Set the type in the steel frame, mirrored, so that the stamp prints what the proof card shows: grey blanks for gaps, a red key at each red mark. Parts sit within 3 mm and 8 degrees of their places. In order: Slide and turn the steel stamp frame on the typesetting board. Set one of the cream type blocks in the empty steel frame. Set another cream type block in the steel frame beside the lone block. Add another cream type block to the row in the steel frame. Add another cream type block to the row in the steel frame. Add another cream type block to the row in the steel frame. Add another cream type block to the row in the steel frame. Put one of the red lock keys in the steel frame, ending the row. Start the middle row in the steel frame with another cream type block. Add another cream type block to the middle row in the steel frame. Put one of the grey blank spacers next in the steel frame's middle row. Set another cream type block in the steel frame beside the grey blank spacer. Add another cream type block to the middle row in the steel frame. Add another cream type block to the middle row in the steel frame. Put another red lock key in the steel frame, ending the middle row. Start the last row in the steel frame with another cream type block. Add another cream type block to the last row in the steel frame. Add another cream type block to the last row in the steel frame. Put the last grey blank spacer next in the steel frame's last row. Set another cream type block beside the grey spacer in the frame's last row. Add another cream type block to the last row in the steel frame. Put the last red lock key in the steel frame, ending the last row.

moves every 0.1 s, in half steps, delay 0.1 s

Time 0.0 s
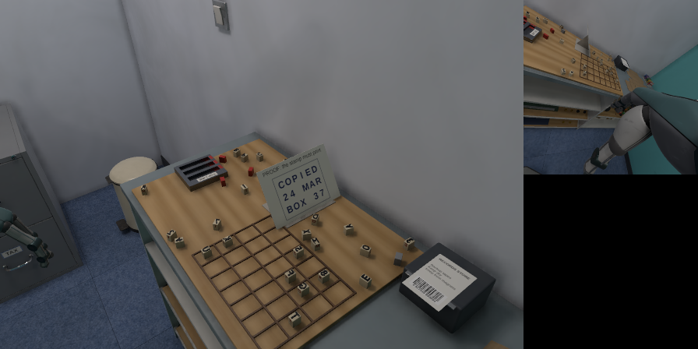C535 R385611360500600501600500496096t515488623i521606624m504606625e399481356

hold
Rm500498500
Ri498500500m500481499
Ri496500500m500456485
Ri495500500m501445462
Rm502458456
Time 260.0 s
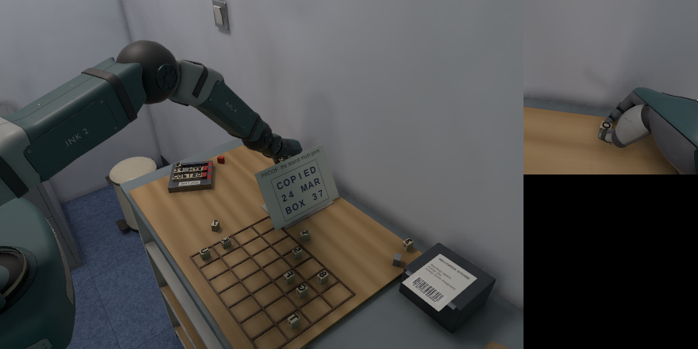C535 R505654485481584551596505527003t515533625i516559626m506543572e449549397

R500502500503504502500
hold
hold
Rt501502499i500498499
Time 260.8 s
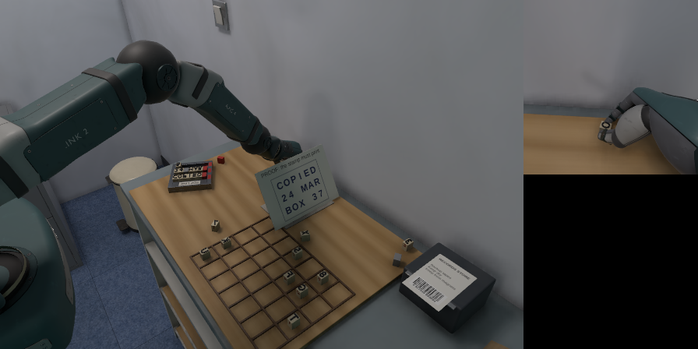C535 R505654485482583553597506525005t515532625i516560626m506543572e450549397

Rt500495500i499506500m500500501
Rt500497500i499504500
Rm500500502
Rt500501500
hold
Ri500499500
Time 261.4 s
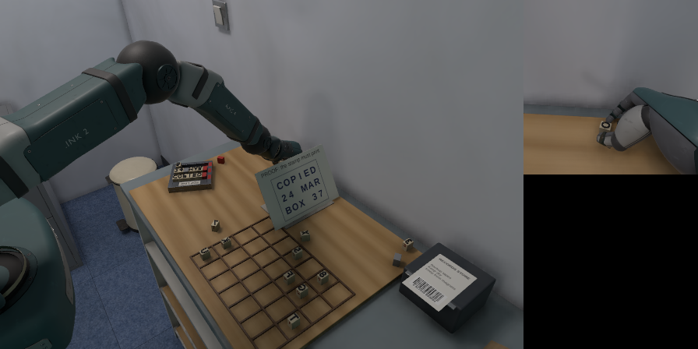C535 R505654485482583553597506525011t515528625i515565626m506543574e450549397

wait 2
R500484500499498497500t500496500i500504500
R500472500496494495500
R499472502487478483500
R497482505477462469500
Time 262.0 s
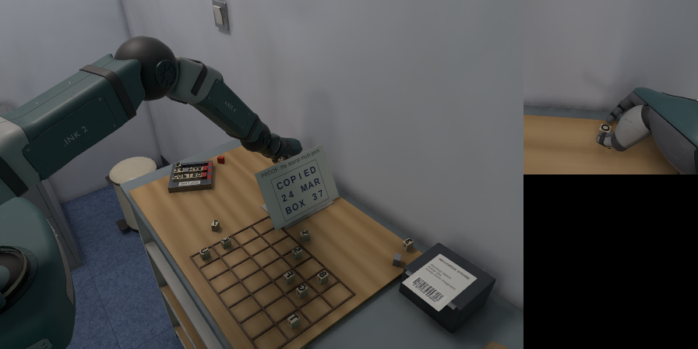C535 R505651485482584550596503528015t515525625i516568626m506543574e449546396

R496488510468446457500
R494488510461436450500
R490490508458430446500
R490492508460428444500
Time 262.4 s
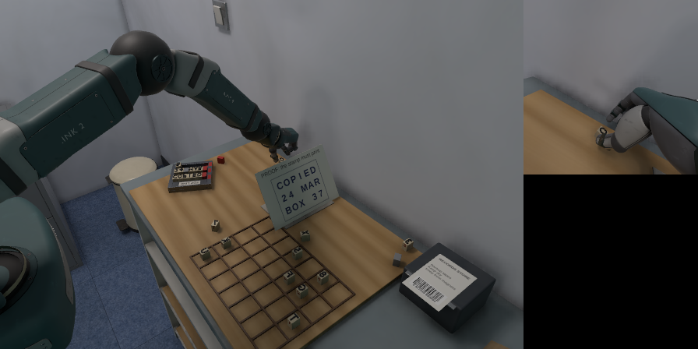C535 R505648485500598520570486570017t515525625i516569626m506543574e447545397

R490494505460428444500
R490496505461430445500
R491496504465434447500
R490498501469440452500
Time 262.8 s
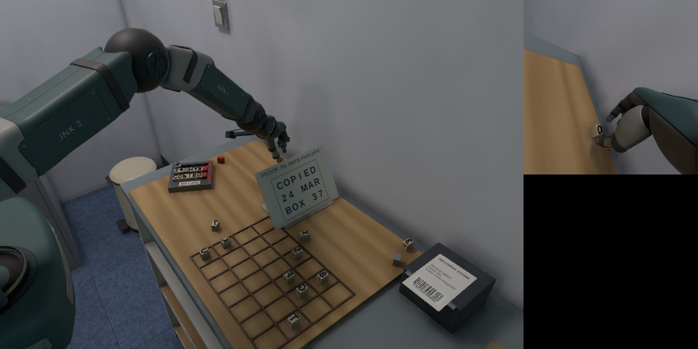C535 R504647486530595502527489596017t515525625i516569626m506543574e445544399

R491498499473450460500
R494500499478460467500
R495500497484470476500
R498502496491480485500
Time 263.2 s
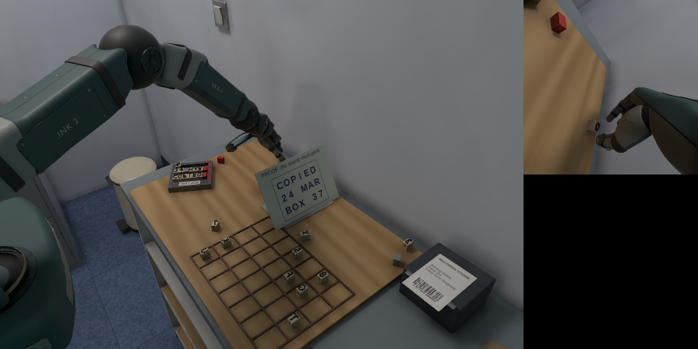C535 R504647485555584501492505600017t515525625i516569626m506543574e443543399

R499500497495490492500
hold
hold
hold
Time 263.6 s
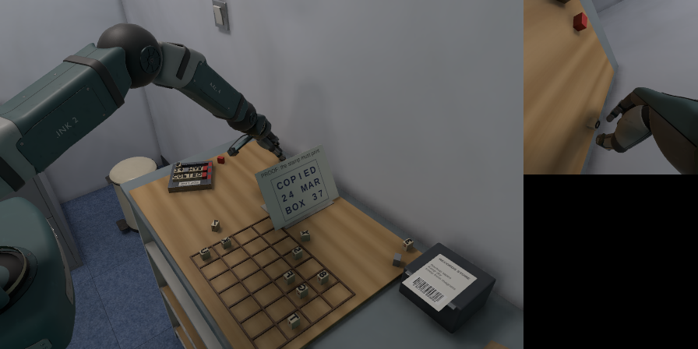C535 R504647485559581501486508599017t515525625i516569626m506543574e443543399

hold
R499512502500496496500
R498524503501492491500
R498530503501494491500
R501526503
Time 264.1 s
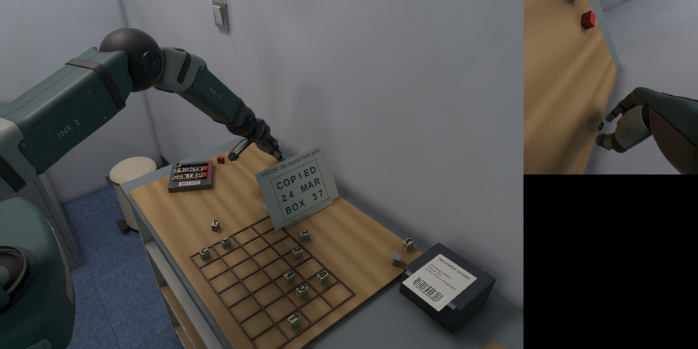C535 R504651486562578504483509598017t515525625i516569626m506543574e443546400

R500516500
R500504500500500500500
hold
hold
Rt500508500i500493500
